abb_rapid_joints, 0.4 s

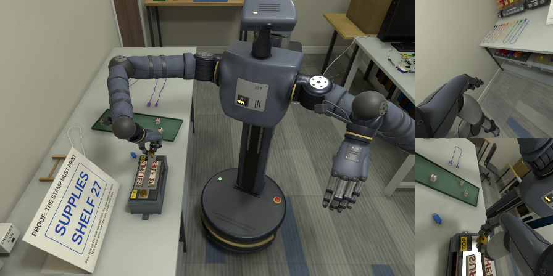R joints 102 52 -108 96 123 -105 -131, 425 -286 943, 2 0 -100, -100 9 -2, 16, tips 15 32 124, 24 62 125, 6 64 124, -10 43 56, -22 42 51. L joints 74 73 -37 120 78 -98 40, 461 338 1114, 0 0 -100, -100 0 0, 96, tips 15 12 123, 21 -106 124, 4 -106 125, -12 -107 122, -28 -104 102. Torso joints 645. Base. Camera 998 241 1690, -66 -32 -67, -44 90 0
T_ROB_R: MoveAbsJ [102.2,51.8,-107.8,95.9,123.3,-105.2,-130.7], vmax, fine, tool0;
T_ROB_R: g_MoveTo 15.7;
T_ROB_R: Set_thumb [15.1,32.2,123.5];
T_ROB_R: Set_index [23.6,61.7,125.0];
T_ROB_R: Set_middle [6.3,64.2,124.4];
T_ROB_R: Set_ring [-10.1,42.8,55.7];
T_ROB_R: Set_little [-21.8,41.8,50.7];
T_ROB_L: MoveAbsJ [73.9,72.6,-37.3,120.2,78.5,-97.7,40.0], vmax, fine, tool0;
T_ROB_L: g_MoveTo 96.0;
T_ROB_L: Set_thumb [15.1,12.0,123.1];
T_ROB_L: Set_index [21.1,-105.7,124.2];
T_ROB_L: Set_middle [4.0,-106.2,125.3];
T_ROB_L: Set_ring [-12.5,-106.9,121.5];
T_ROB_L: Set_little [-28.1,-104.4,102.2];
Set_torso [644.9];
Set_base [0.0,0.0,0.0];

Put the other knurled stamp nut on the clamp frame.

T_ROB_R: MoveAbsJ [101.3,51.8,-107.5,94.2,124.3,-105.7,-132.7], vmax, fine, tool0;
T_ROB_R: g_MoveTo 0.6;
T_ROB_R: Set_thumb [16.1,48.5,118.4];
T_ROB_R: Set_index [22.5,56.2,122.8];
T_ROB_R: Set_middle [5.8,54.2,120.4];
T_ROB_R: Set_ring [-10.5,42.4,56.1];
T_ROB_R: Set_little [-21.3,41.4,51.5];
T_ROB_L: MoveAbsJ [73.9,72.6,-37.3,120.2,78.4,-97.7,40.0], vmax, fine, tool0;
